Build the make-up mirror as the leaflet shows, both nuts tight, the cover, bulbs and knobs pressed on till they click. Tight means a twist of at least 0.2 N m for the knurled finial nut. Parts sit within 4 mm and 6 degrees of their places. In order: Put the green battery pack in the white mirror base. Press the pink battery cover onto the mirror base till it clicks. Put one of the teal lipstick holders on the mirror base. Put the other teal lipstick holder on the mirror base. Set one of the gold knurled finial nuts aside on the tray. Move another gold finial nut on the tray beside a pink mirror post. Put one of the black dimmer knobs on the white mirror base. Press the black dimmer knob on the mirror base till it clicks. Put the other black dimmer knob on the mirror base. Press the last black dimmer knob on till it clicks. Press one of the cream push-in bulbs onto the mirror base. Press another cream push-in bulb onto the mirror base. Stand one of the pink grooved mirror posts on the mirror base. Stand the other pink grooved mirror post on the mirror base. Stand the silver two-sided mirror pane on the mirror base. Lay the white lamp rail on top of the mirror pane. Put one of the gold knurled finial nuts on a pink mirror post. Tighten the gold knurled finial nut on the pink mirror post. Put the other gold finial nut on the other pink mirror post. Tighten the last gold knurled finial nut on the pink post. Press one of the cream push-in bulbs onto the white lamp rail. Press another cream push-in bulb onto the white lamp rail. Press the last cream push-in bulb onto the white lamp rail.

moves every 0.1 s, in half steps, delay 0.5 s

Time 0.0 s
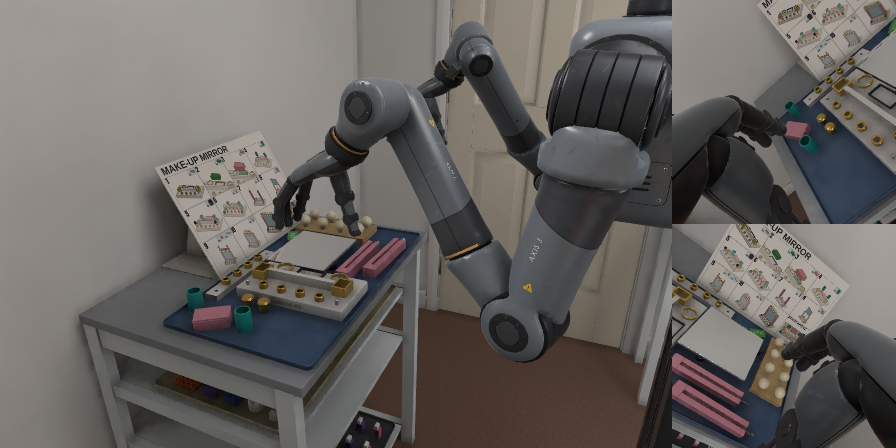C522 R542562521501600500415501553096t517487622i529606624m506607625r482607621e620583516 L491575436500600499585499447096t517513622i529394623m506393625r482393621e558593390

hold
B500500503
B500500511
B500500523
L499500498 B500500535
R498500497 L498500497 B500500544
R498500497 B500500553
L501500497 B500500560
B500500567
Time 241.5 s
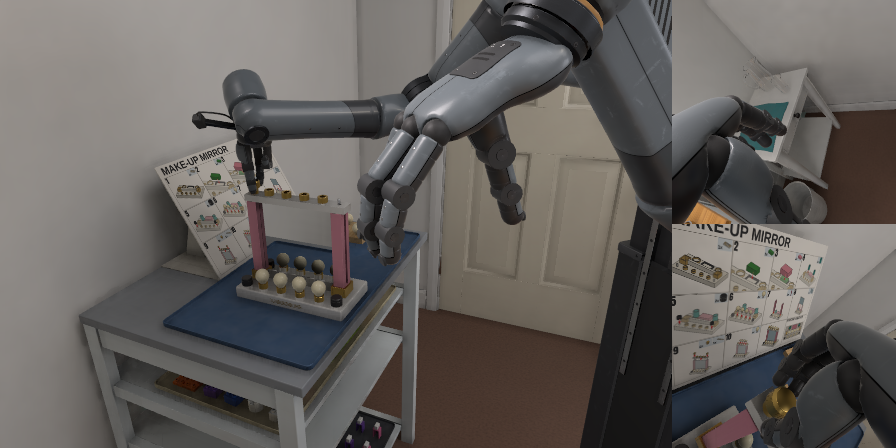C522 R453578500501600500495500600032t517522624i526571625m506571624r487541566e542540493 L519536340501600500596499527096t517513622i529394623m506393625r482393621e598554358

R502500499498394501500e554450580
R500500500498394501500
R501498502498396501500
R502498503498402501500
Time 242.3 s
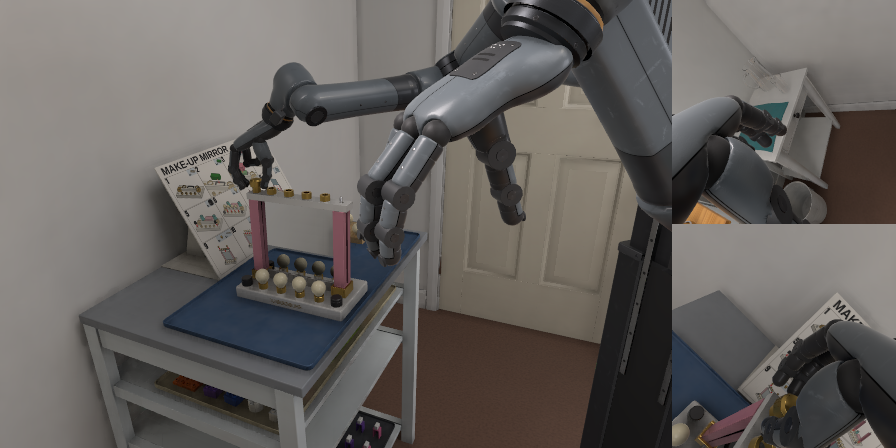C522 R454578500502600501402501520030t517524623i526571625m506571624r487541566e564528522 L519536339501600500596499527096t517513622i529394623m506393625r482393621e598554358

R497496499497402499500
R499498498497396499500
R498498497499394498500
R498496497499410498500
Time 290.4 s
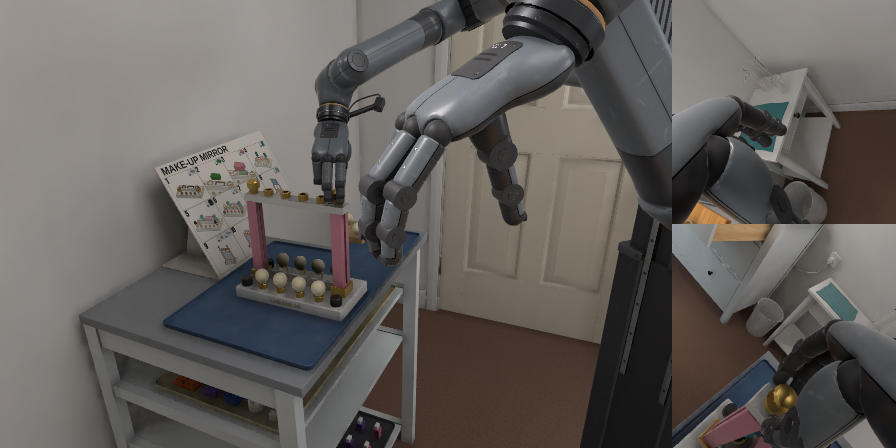C522 R499578480500600501491501400030t517523624i526570624m506570625r487540565e571496539 L519536339501600500596499527096t517513622i529394623m506393625r482393621e598554358

Rt501511497i500494499m500495498r500500498
R501500502500504500500t501519493i499490497m500491496r500500497
R500500500500538500500t501519493
R502500499500582500500t501518494i499490497m500490496r500500497
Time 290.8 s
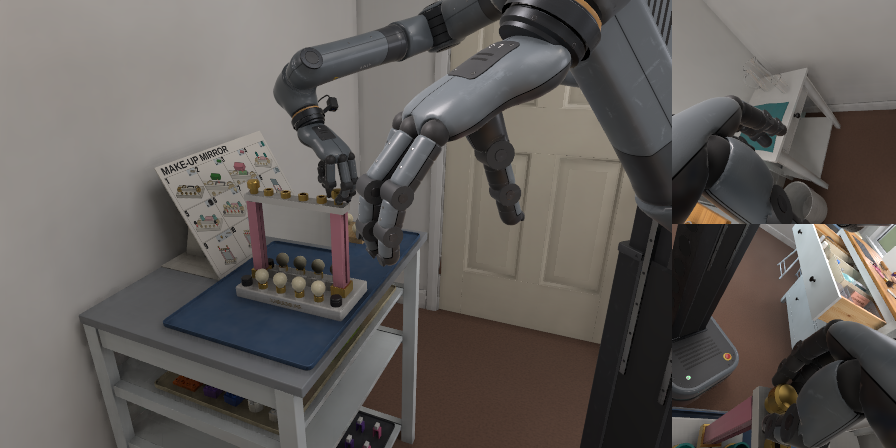C522 R498578479500600499573499432022t517529624i525567625m506566625r487540567e552507530 L519536339501600500596499527096t517513622i529394623m506393625r482393621e598554358

R504498500500606500500t503520493i499489497m500489496r500500497
R504498502500612500500t504522493i499489497m500488496r500500497
R503500501500608500500t504524491m500488495r500500497e573448529
R501500502501604502500t504522493m500489496r500500497
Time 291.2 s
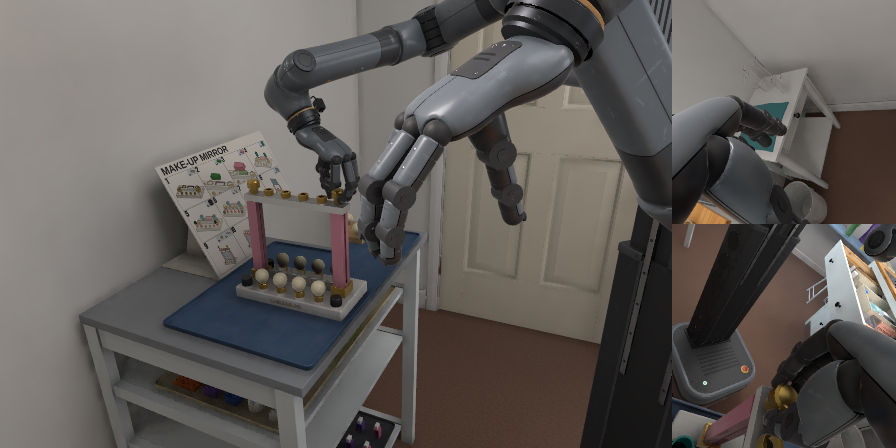C522 R498578479501600500576499435017t518531623i525565624m506565624r487540565e552507530 L519536339501600500596499527096t517513622i529394623m506393625r482393621e598554358

R500500500501594502500t503518494i499491498m500491497
R501500497498578501500t503516495i499492498m500492497r500501498
R500500496498568501500t503513496i499493498m500493498e552518502
R501500497498570501500t502509497i500495498m500495498r500501499
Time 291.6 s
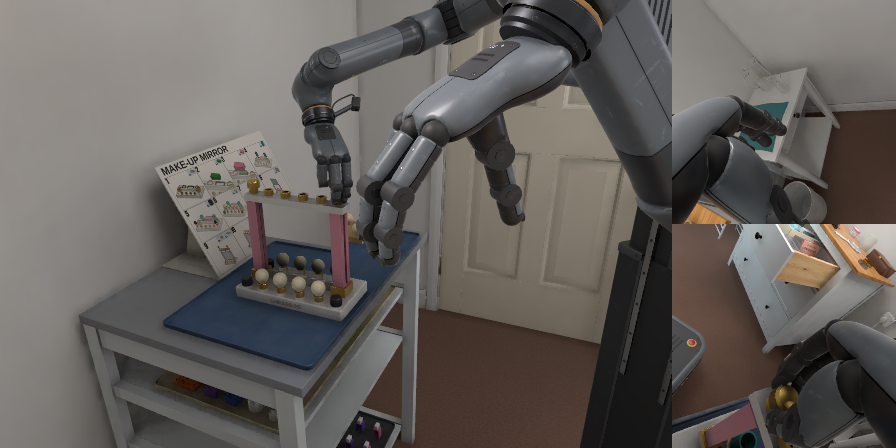C522 R498578479501600501514500401016t516531623i525564624m506564624r487540561e566500537 L519536339501600500596499527096t517513622i529394623m506393625r482393621e598554358

R502500499501578502500t502508498i500496499r500501499
R502500499501584502500t502509498r500501499
R500500496501594502500t502513496i500494498m500494497r500501499
R500500496501604502500t502515495i499493498m500493497
